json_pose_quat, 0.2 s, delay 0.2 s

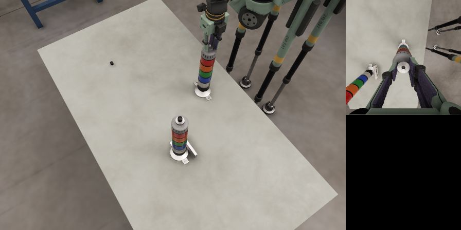R 517 65 327, 0 0 -100, -100 -1 0, 27. Base. Camera 1010 578 1117, -24 -38 -89, -84 55 -1
{"arm": {"position": [0.517, 0.065, 0.327], "rotation": [0.000, -0.711, 0.703, 0.001], "gripper": 0.027}, "base": [0.000, 0.000, 0.000]}

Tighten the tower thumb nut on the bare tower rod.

{"arm": {"position": [0.517, 0.064, 0.328], "rotation": [-0.001, -0.705, 0.709, -0.001], "gripper": 0.021}}
